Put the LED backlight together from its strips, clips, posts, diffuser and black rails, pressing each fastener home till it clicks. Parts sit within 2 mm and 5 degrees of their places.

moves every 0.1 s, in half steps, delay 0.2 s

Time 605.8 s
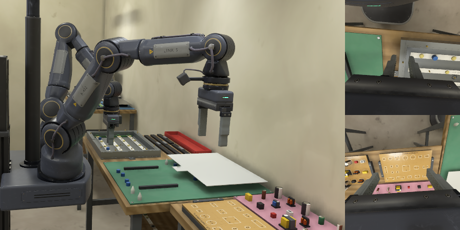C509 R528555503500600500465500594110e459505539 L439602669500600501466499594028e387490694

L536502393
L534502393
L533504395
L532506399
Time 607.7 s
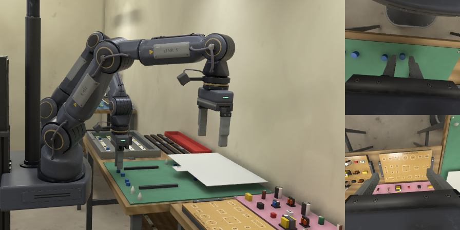C509 R528555503500600500465500594110e458505539 L454612621500600500466500594028e425498669

L498516501
L498518501
L498516501
hold
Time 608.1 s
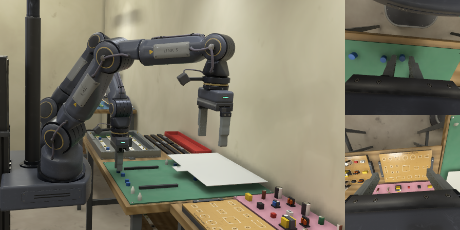C509 R528556503500600500465500594110e458505539 L454614621500600500466500594028e426499668

L498502500
hold
L498498500500500500472
L498498501
hold
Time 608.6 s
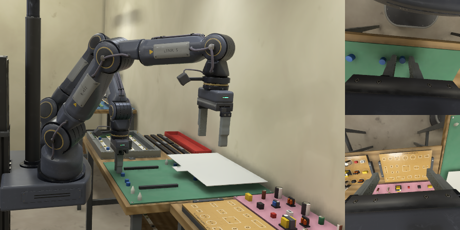C509 R528555503500600500465500594110e458505539 L454616621500600500466500594028e427500667

L500500502
hold
hold
hold
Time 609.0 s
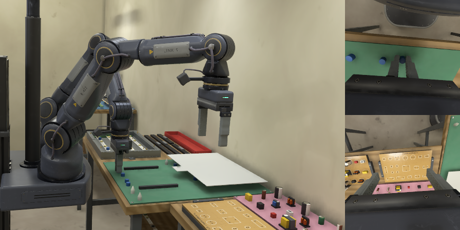C509 R528555503500600500465500594110e458505539 L454616621500600500466500594014e427500667

hold
L498492501
L498482501
L498468501
L498456501
L494442515
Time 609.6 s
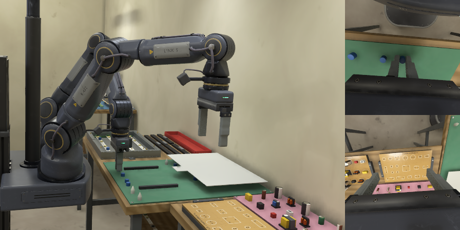C509 R528556503500600500465500594110e458505539 L454613621500600500466499594014e426499667

L492434533
L492454562e453482559
L489480588500500500500e456488564
L487496600
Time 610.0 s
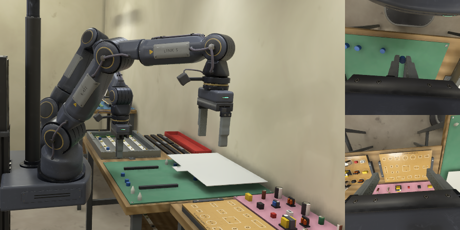C509 R528555503500600500465500594110e458505539 L454601626500600500466500594014e418495674

L486502602
L486506602
L487504600
L486504602
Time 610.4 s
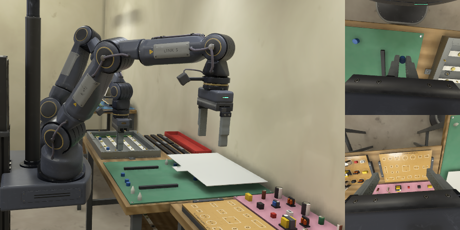C509 R528555503500600500465500594110e458505539 L452600645500600500466500594014e408492687

L486504604
L486506604
L489504600
L488504602
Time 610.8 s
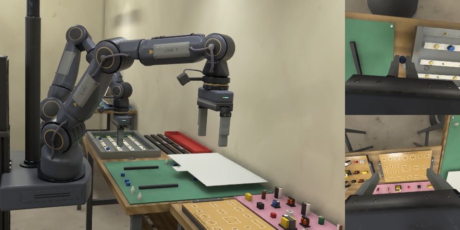C509 R528555503500600500465500594110e459505538 L449602669500600500466500594014e397492695

L486504602
L487504591
L489502580
L493502556
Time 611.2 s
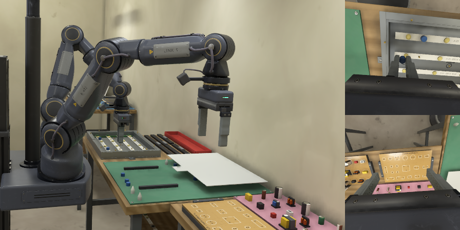C509 R528555503500600500465500594110e459505538 L446603691500600500466500594014e389492699

L496502536
L496500516
hold
hold
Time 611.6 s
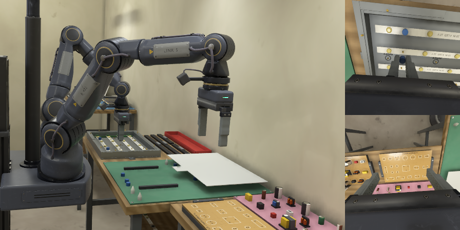C509 R528555503500600500465500594110e459505538 L445604702500600500466500594014e387492701

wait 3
L498500500
hold
hold
L498508500
L498518500
L498530500
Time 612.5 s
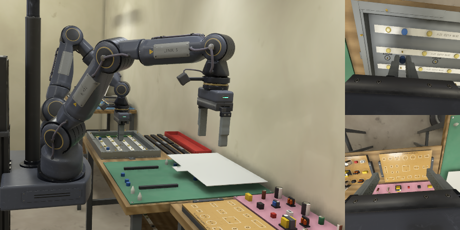C509 R528555503500600500465500594110e459505538 L445604702500600500466500594014e387492701

L496534501
L496530501
L498520501
L500516500
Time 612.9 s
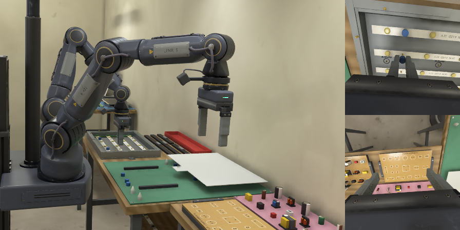C509 R528555503500600500465500594110e459505538 L445609702500600500466500594014e391494702

L498514500
L498508500
hold
hold
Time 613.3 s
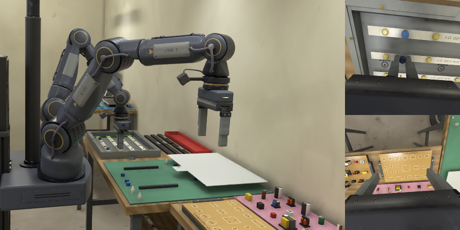C509 R528555503500600500465500594110e459505538 L445613702500600500466500594014e395495704

L498502500498500500510
L498502500498500500507
hold
hold
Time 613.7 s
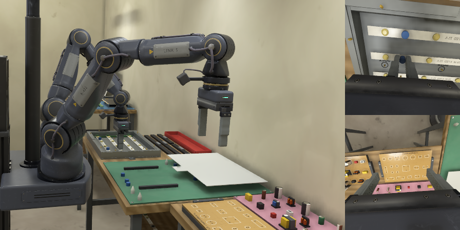C509 R528555503500600500465500594110e459505539 L445613702500600500466500594014e395495704

hold
hold
L498498501
L498488501
